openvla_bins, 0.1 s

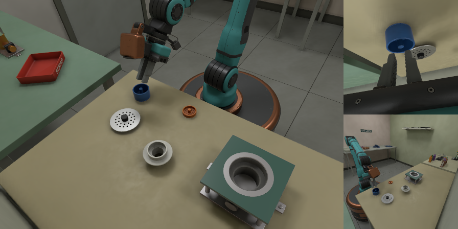R -95 -121 778, -36 88 32, 72 48 -50, 16. Camera 559, -7 -67 -74

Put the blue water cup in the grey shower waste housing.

126 131 127 128 128 128 37
